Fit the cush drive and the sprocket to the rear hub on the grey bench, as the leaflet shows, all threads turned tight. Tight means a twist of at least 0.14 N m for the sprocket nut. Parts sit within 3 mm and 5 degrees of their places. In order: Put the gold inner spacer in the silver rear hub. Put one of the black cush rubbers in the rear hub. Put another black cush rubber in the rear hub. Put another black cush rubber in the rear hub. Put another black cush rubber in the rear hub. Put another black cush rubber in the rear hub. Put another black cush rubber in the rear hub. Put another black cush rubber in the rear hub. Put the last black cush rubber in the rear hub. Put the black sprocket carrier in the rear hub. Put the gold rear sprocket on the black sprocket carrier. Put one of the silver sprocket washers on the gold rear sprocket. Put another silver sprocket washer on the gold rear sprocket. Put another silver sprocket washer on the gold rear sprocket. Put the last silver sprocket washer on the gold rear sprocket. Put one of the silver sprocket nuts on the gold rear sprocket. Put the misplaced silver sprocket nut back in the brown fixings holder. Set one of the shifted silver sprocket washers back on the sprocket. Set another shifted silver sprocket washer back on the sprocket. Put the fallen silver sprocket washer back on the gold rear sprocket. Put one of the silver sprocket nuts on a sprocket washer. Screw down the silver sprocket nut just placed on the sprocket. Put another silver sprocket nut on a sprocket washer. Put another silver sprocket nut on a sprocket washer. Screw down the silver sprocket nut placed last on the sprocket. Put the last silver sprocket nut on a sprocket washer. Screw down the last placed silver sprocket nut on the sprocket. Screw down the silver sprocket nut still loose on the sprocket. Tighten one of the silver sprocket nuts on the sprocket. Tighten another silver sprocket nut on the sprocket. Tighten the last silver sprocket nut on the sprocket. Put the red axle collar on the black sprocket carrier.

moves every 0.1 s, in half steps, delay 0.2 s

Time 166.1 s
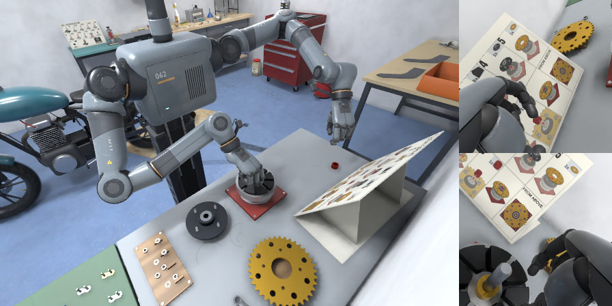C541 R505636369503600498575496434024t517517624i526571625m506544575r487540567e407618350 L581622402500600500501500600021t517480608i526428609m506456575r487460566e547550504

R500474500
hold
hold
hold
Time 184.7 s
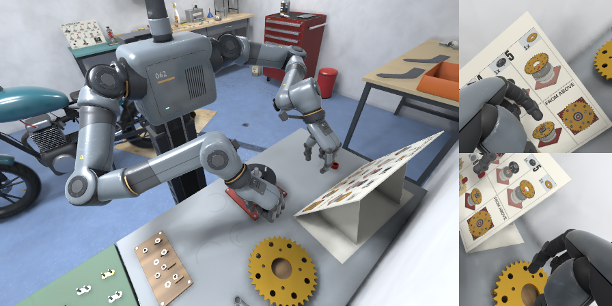C541 R512626328502600501594498465028t517514624i526573624m506544574r487540566e401603336 L558622370500600499438501578030t517487623i526425625m506456575r487460566e555581480

R503514400500512500500r500500499 L457516439500464500500e484534401
R502514398498514499500 L455516439500464500500t500499500e478526400
R503516400498514499500 L457514441499464498500e470522402
R504534412500512500500r500500501 L457514439499464498500
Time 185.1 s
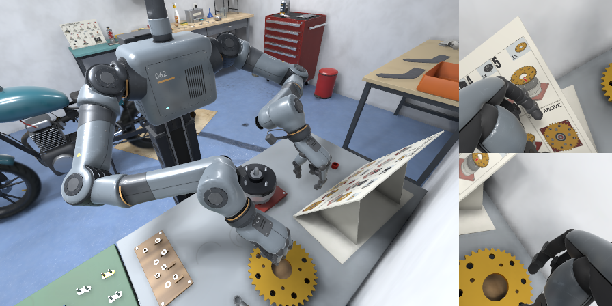C541 R513630302502600500590498456027t517516624i526575625m506544575r487540566e405599333 L548626355501600499417501555028t517484624i526424625m506456575r487460567e552592453

R502560431500508500500 L457518439499462498500
R501582458498506501500 L458534443500466500500
R500592484 L462556450498470501500
R500586500 L473580468498478499500e456522460
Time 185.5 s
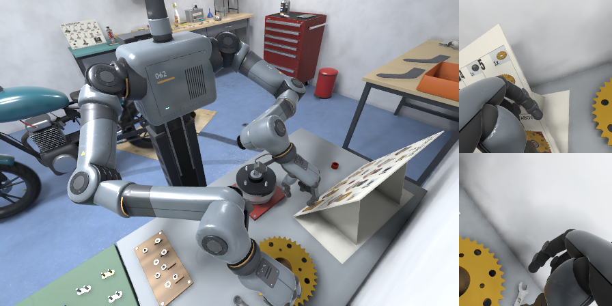C541 R514637286502600500586499449027t517516624i526576625m506544575r487540567e409598333 L540629343502600500405502532028t517484624i526424625m506456575r487460567e545595437

R501568504 L488592487e472522487
R501542502 L499586498e484522502
R501518504 L501570502
L501544502
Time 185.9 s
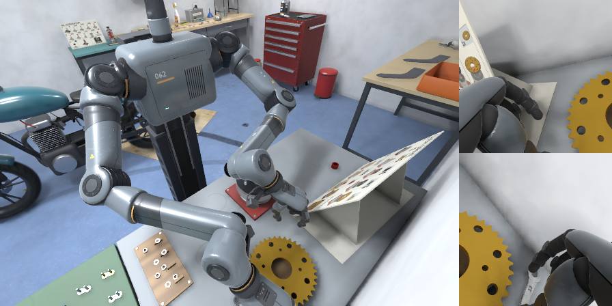C541 R513655283501600500585499448027t517516624i526576625m506544575r487540567e412603336 L534645335502600500401502517028t517484624i526424625m506456575r487460567e535600427

hold
hold
hold
L501500502
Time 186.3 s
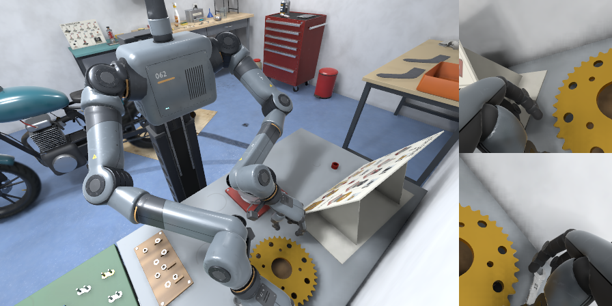C541 R514657284502600499586498448027t517516624i526576625m506544575r487540567e412604337 L534656336502600499401502517028t517484624i526424625m506456575r487460567e533603428

hold
R500502500 L500502500
R502512501500498500500 L501510498
R503524503 L503518495500498500500
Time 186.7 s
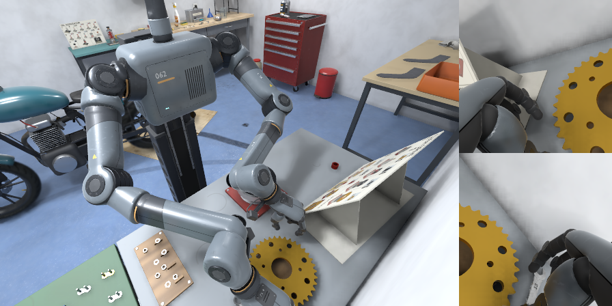C541 R514657284502600499585498448027t517516624i526576625m506544575r487540567e412604337 L534656336502600499401502517028t517484624i526424625m506456575r487460567e533603428

R503528503 L503522495
R503524503 L501520498
R501512504 L499518498
L499514498
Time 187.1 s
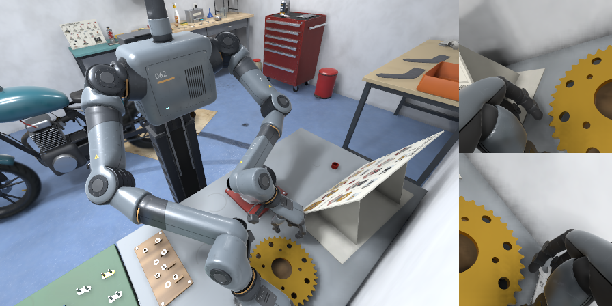C541 R514662284501600499586498449027t517516624i526576625m506544575r487540567e413605338 L535659335502600499401502516028t517484624i526424625m506456575r487460567e532604427

hold
hold
hold
L500500500
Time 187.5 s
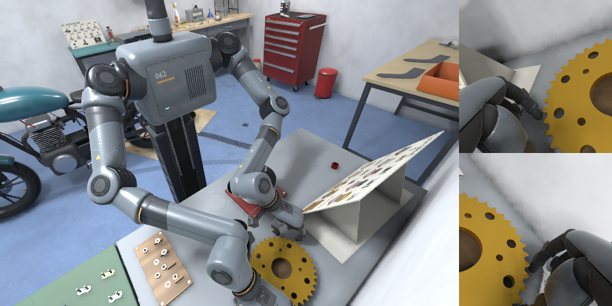C541 R514663284502600499586498449027t517516624i526576625m506544575r487540567e414605338 L535662334502600499401502516028t517484624i526424625m506456575r487460567e531605427

R501500502
R502500506 L497498495
R503500512 L494498487
R506500513 L494498485
R506500513 L494500487
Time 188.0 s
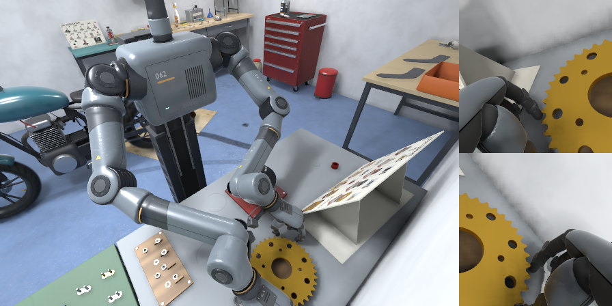C541 R514663285502600499586498449027t517516624i526576625m506544575r487540567e414605339 L534662334502600499401502516028t517484624i526424625m506456575r487460567e530605426

R506500513 L495500489
R506500515t501499500 L497500490
R508498516498500499500t502499500 L495500489t503500500e495488481
R511498518t503499500 L494498487e494482477
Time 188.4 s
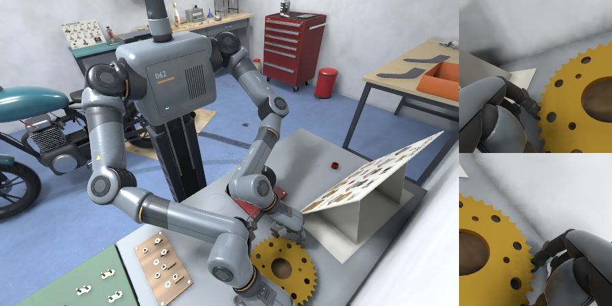C541 R515663287501600500586499449028t515517624i526577625m506544575r487540567e413606339 L534662332502600498402502517028t514484623i526423625m506456575r487460567e529604425

L494498487t504500500e489486476
Rt504499500 Lt505500500i500501499
R511498518i500498500 L493498489
Rt505500500 Lt507500501
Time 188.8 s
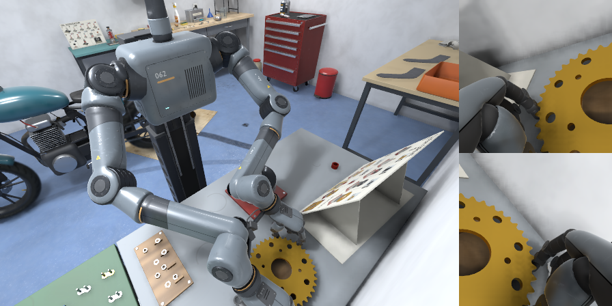C541 R514664287502600501586499449029t514516623i526578625m506544575r487540567e413606339 L534662331502600497402503518028t514484623i526423625m506456575r487460567e530603425

R511494518i500497500 L493494489
R511476518t505501500i500498500 L493476489t508500501
R513456517t503503500i500497499m500500498r500500498 L493456489t508499501
R513440517m500500497r500500497 L493438489
R511432518 L494432491t509499500i500502500
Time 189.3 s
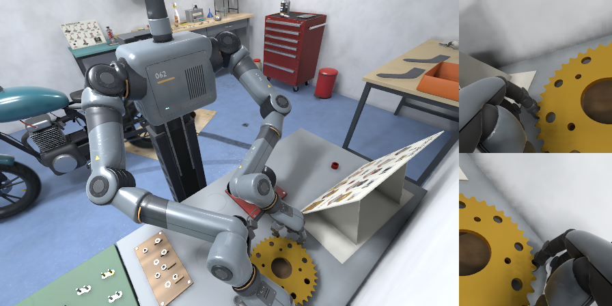C541 R514661287502600501586499449029t515516623i526579625m506544575r487540567e413606339 L534660331502600497402502518029t514485624i526423625m506456575r487460567e531602425

R509432518t503501500m500500498r500500498 L493430489
R511432518e494480485 L495430489e502470475
R511432518 L495430489t509498500i500502501e504468474
R511432518 L493430489
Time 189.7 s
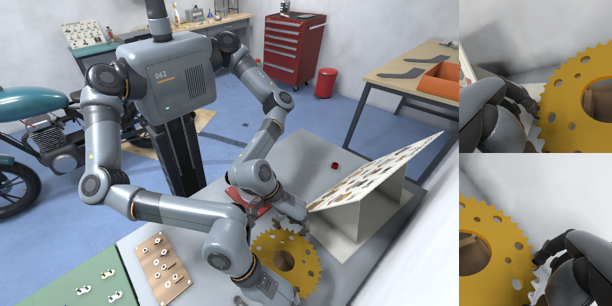C541 R514647287502600501586499449028t514518623i527580624m506544572r487540564e411603336 L534646331502600497402502518029t515485624i526423625m506456575r487460567e533599425

R509438520 L494434491
R511444520 L496442491t509497500
R511464520 L495462489
Lt510496500i500501499
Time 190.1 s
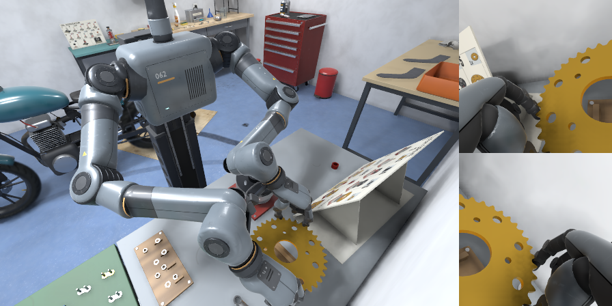C541 R515633287502600501586499449028t514518623i527580624m506544572r487540564e410597332 L534632331502600497402502518029t516485624i526423626m506456575r487460567e536594423

hold
L493494489
B499500500
Lt511496500i500502500 B490500494
